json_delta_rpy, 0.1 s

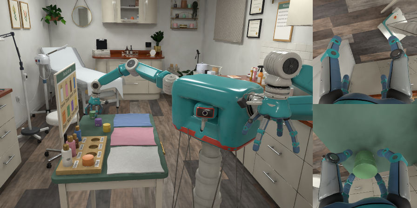R 286 -807 857, 10 -14 -98, 98 -15 13, 77, tips 0 -46 123, 45 0 123, 0 45 123, -46 0 123. L 373 443 1136, 0 -1 -100, 0 -100 1, 126, tips 0 73 123, 73 0 123, 0 -73 123, -73 0 123. Base. Camera 1033 704 1426, -64 -72 -29, -75 66 2

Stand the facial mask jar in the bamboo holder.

{"right": {"grip": 0.58, "thumb": {"thumb_x": 0.0, "thumb_y": 4.5, "thumb_z": 0.0}, "index": {"index_x": -4.3, "index_y": 0.0, "index_z": 0.0}, "middle": {"middle_x": 0.0, "middle_y": -4.3, "middle_z": 0.1}, "ring": {"ring_x": 4.7, "ring_y": 0.0, "ring_z": 0.0}}}
